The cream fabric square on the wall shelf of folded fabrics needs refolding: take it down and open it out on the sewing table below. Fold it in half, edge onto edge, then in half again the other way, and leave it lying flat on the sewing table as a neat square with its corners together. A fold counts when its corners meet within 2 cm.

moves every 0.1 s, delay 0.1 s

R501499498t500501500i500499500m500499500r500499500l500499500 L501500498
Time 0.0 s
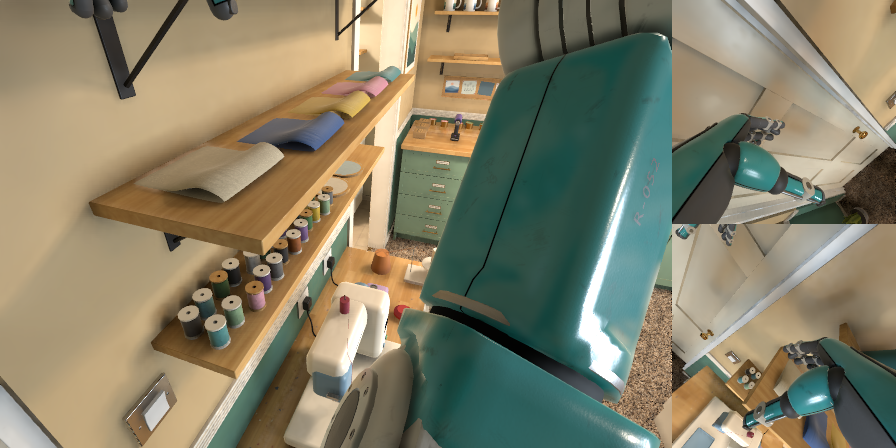C533 R477500299500600500406500534063t510492581i514569582m503570583r492570580l481569568e532501298 L434515263500600500594500466064t510508581i514431582m503430583r492430580l481431568e449498206 E430533

R511499504502499504500t500512501i500488501m500488500r500488500l500491504
R527499514505499511500t500513501i500487501
R533498522507499516500t500505500i500494500m500496500r500495500l500496502 L502499498
R530497527509500517500t501516499i500493500m500498500r500496500l501496501
R522495528509501517500t500502500i500499500m500497500
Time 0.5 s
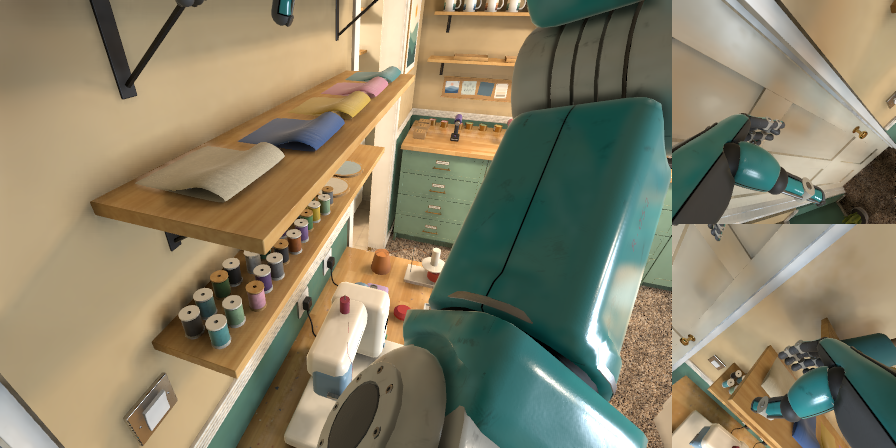C533 R485500306486599506406485532045t510503582i514558583m503560583r492559580l481561571e538510303 L434515263500600500594500466064t510508581i514431582m503430583r492430580l481431568e449498206 E430533

R514493528509503517500t501521496i500489499m500492499 L500500497
R509492528509505516500t500495500i500501500m500497500
R506492528509506515500
R506494528508507514500
R506495528508509514500m500501500
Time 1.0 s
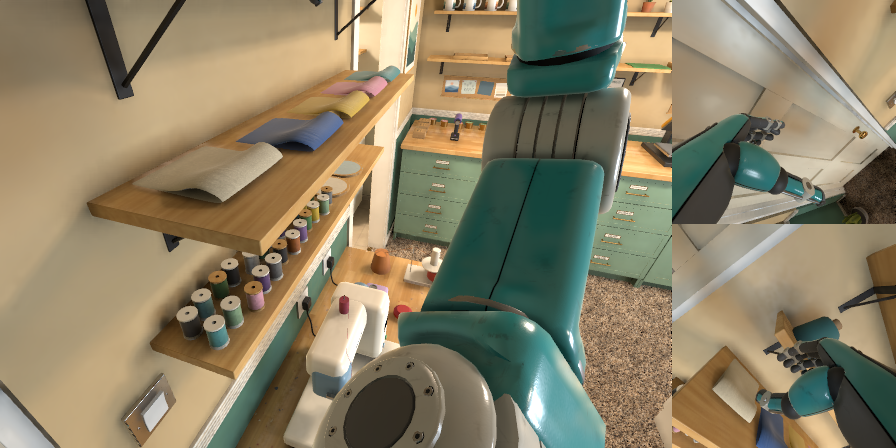C533 R491496324457587524419451533037t510508582i514555583m503555583r492557580l482558572e537523309 L433515262500600500594500466064t510508581i514431582m503430583r492430580l481431568e449498205 E430533

R506496527507510513500
R506497526507511512500
R506498524506512510500
R505500522505513508500
R505502519504514507500
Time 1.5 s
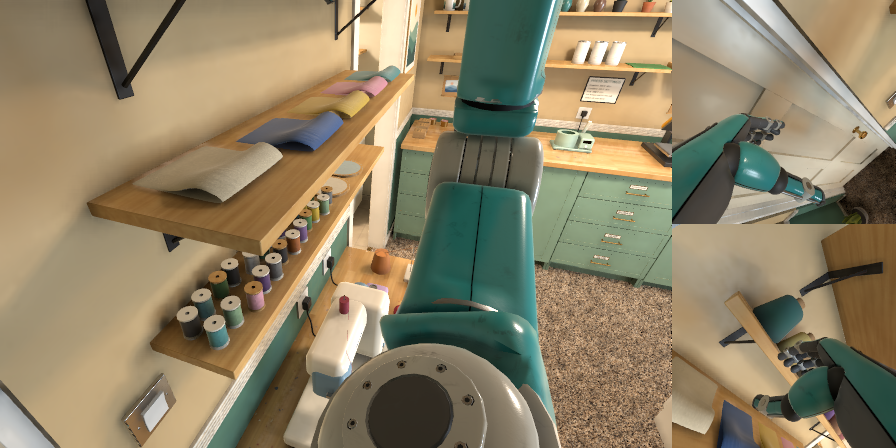C533 R494495339446572544439431540041t510505582i514556583m503556583r492557580l482558572e528532316 L434515262500600500594500466064t510508581i514431582m503430583r492430580l481431568e449498205 E430533

R506504517504515505500
R508506516503516504500
R508508514502516503500
R508510512502516502500
R508511510502516500500
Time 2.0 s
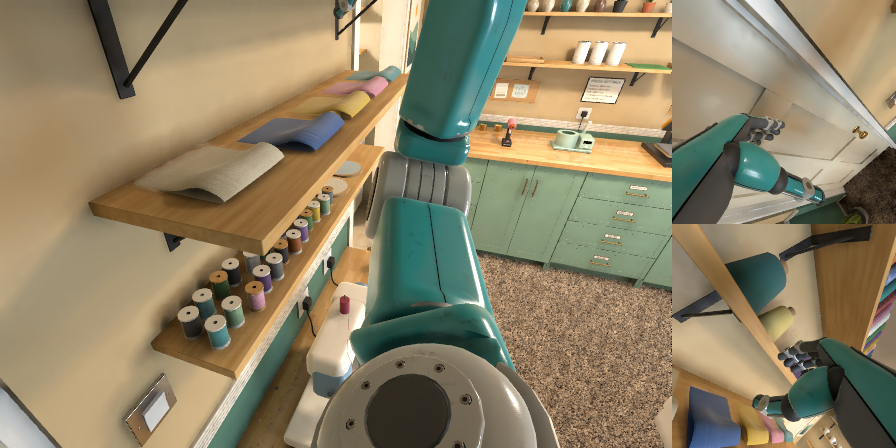C533 R497498350455565561458424550041t510505582i514556583m503556583r492557580l482558572e517539319 L434515262500600500594500466064t510508581i514431582m503430583r492430580l481431568e449498205 E430533

R506509506501512500500
hold
R501500498
hold
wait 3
R502498496
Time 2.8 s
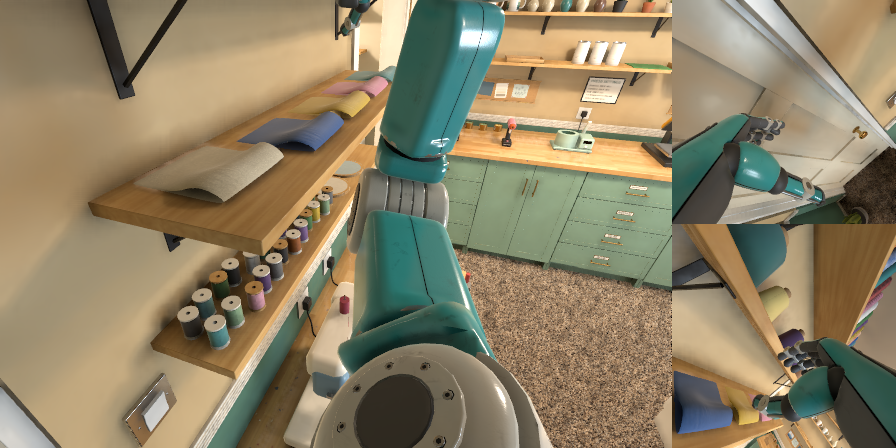C533 R499501353464564567465424554041t510505582i514556583m503556583r492557580l482558572e513543320 L434515262500600500594500466064t510508581i514431582m503430583r492430580l481431568e449498205 E430533

R502498495
hold
hold
R502506500501507499500
R502513503501513498500
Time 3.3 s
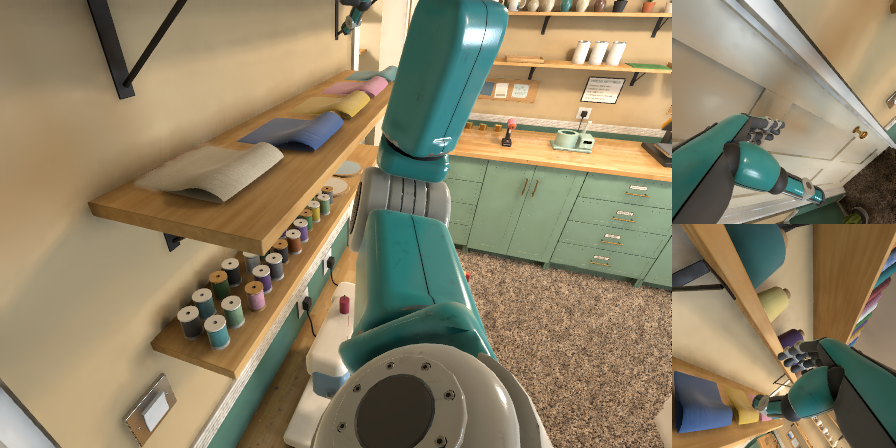C533 R499501352464564568465424554041t510505582i514556583m503556583r492557580l482558572e513543320 L434515262500600500594500466064t510508581i514431582m503430583r492430580l481431568e449498205 E430533

R501516503501515498500
R499517501501514498500
R496518499501513497500
R493518497501512497500
R490519495501511497500
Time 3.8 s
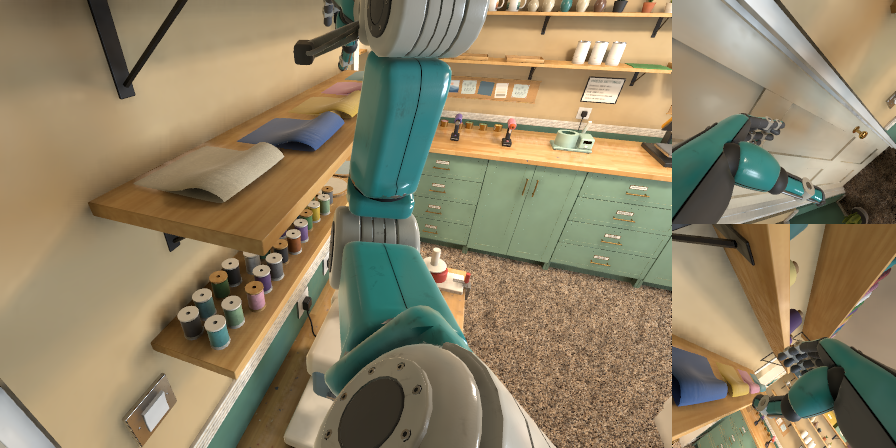C533 R499510354486564575477424560041t510505582i514556583m503556583r492557580l482558572e508551318 L434515262500600500594500466064t510508581i514431582m503430583r492430580l481431568e449498205 E430533

R487520493502510498500
R482520491503509498500
R478520489503508499500
R474520487504506500500
R471520486505504501500
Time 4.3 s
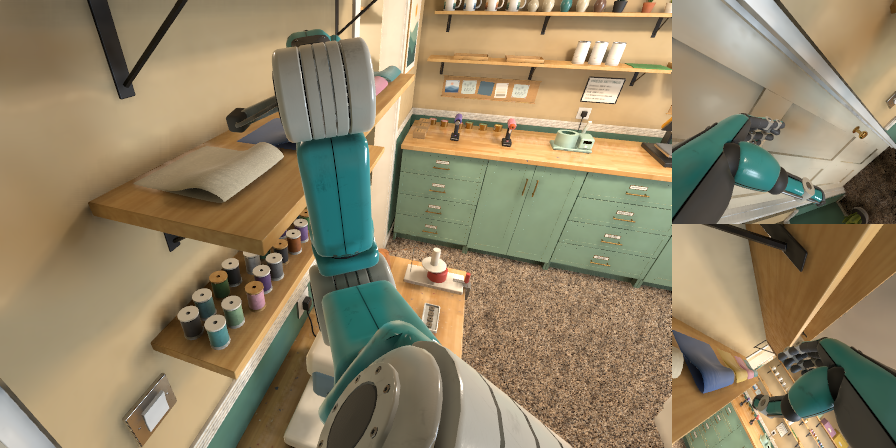C533 R491520352500561579484422561041t510505582i514556583m503556583r492557580l482558572e503563314 L434515262500600500594500466064t510508581i514431582m503430583r492430580l481431568e449498205 E430533

R467520484506502502500
R464520481507501503500
R462521479509499504500
R461522477510498506500
R461522474512497508500e495520479
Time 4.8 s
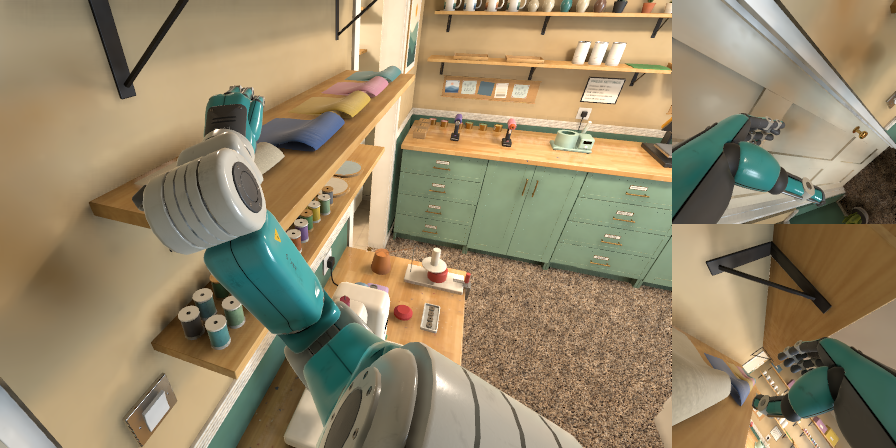C533 R470532343500550587490414550041t510505582i514556583m503556583r492557580l482558572e500575306 L434515262500600500594500466064t510508581i514431582m503430583r492430580l481431568e449498205 E430533

R464521473512496509500e497517480
R478513482508497506500
R493504492
R501500498
hold
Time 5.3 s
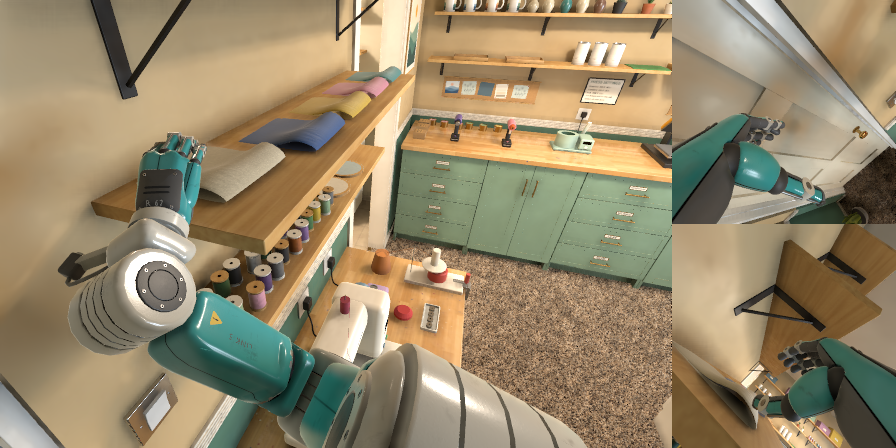C533 R458539335492537592497407537041t510505582i514556583m503556583r492557580l482558572e498582298 L435515263500600500594500466064t510508581i514431582m503430583r492430580l481431568e450498206 E430533

hold
hold
R503504506
R504509515
R505510520
